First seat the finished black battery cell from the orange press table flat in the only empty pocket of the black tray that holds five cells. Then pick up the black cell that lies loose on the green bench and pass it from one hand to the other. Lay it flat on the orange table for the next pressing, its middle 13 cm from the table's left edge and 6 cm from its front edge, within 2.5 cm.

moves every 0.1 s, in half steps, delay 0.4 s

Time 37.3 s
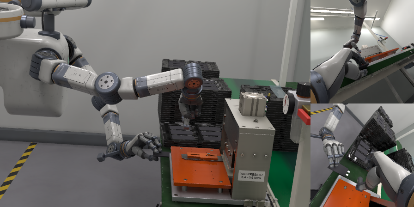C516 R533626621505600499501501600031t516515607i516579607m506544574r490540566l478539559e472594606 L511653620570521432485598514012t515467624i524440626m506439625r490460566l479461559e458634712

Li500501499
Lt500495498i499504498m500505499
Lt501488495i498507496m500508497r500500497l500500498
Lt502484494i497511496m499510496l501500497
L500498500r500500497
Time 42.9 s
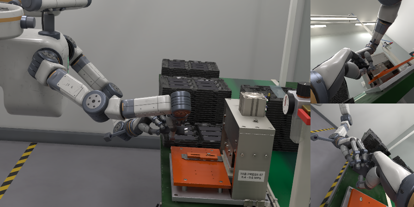C516 R522632622503594534496466594021t516522607i517571607m506544564r490541557l479540552e464607598 L515631621571515432493599514007t515464623i524443625m506440625r490458556l478458551e463632720

R508500472492514494500 L471496526t500506500i500495500m500495500r500500503
R510502454487520494500 L454498540m500496500r500500502
R513502445486526490500 L442504549t500505500i500495500m500495500r500500502l500500502
R516502440484528489500 L436510549r500500502
R516500440484528489500e468494468 L439514543t500503500i500497500m500497500r500500502
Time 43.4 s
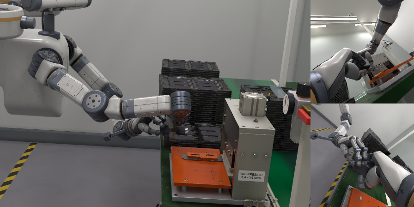C516 R523632621504594533498467594021t516522607i517571607m506545563r490542556l478542551e464607598 L514630622571515432493599515016t515468624i524437625m506437625r490460562l478460555e463632722

R516502440484530489500 L452512533r500500502
R517502437483530487500 L465510522
R518502441484528489500 L484506509
R518504439484528489500 L497502503
R518508435484524490500
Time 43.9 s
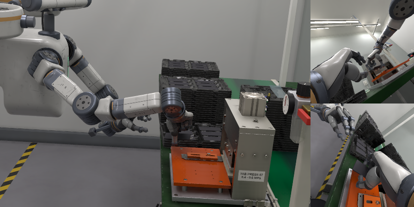C516 R528632604520597515521481596022t516522607i517571607m506545563r490542556l478542551e455606589 L497632635571516432492599515028t514474624i524431625m506431625r490460565l478461559e456639739

R519512430487518494500
R520516432494510496500 L500500500
R517518442
R510520461498500501500
R504520480
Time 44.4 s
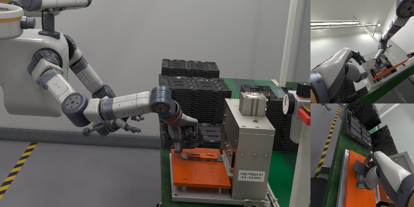C516 R533634586530595494543492590022t516522607i517571607m506545563r490542556l478542551e452605586 L494633637571515432493599515029t514475624i524431625m506430625r490460566l478461559e455639740

R501512491
hold
hold
hold
Rt501507498i501494498
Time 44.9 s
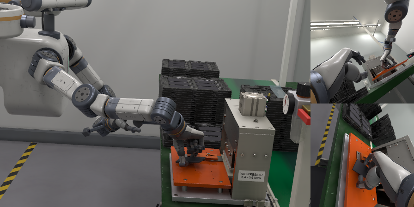C516 R536639575531595493546492589022t516522607i517571607m506545563r490542556l478542551e458599590 L494633637571515432493599514029t514475624i524431625m506430625r490460566l478461559e455639740

Rt500499500i500499500
Rt500498500i500502500
R501502502t498496500i500504500
Rt498497500
hold
Rt501499500i500503501
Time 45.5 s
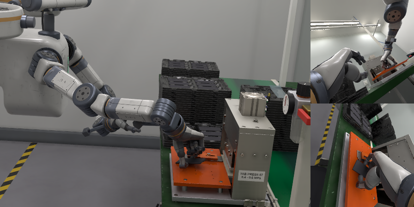C516 R536639575531595493546492589023t517520607i517571607m506545563r490542556l478542551e458599590 L494633637571515432493599514029t514475624i524431625m506430625r490460566l478461559e455639740

hold
R500490500i500502500
R500472500
R489450497498500501500t500499500i499503500m500499505r500498503l500499501
R470436493499496504500i499502500m500499506r500499506l501498505
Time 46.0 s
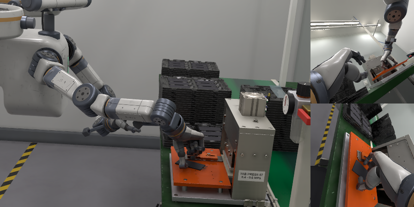C516 R536639575531595493546492589028t515517607i517574607m506545563r490542556l478542551e458599589 L494633637571515432493599514029t514475624i524431625m506430625r490460566l478461559e455639740

R454434490499494509500t499497502i499503503m500500506l500498504
R443430487499494511500m500500506r500500503l501499506
R441432486499494511500t499497504i499503505m500499505r500500502
R443434487499492511500i500502503m500499504r500500502l501499504
R452448489499494509500t500498503i500502503r500500502l500500502
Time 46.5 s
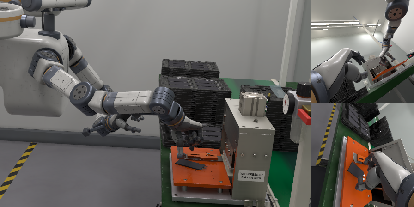C516 R533629574530595492545493589030t516516607i516578607m506544566r490540559l478541552e456597587 L494633637571515432493599514029t514475624i524431625m506430625r490460566l478461559e455639740

R464464493498496507500m500500501r500500502l500500501
R477478495500498506500m500500501r500500502
R493490498
hold
Rr500500501
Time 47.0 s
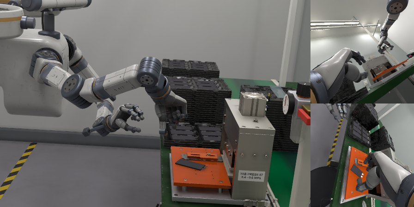C516 R517611570521597491539500592036t515512612i515582613m506544573r490540564l478539559e450590582 L494633637571515432493599514029t514475624i524431625m506430625r490460566l478461559e455639740

hold
hold
hold
hold
hold
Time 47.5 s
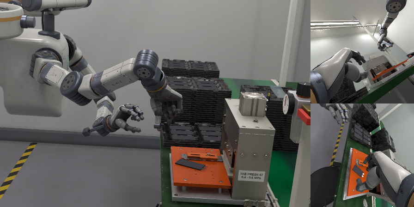C516 R515609570519598492538500592036t515512612i515582614m506544574r490540566l478539559e451589582 L494633637571515432493599514029t514475624i524431625m506430625r490460566l478461559e455639740

hold
hold
hold
hold
hold
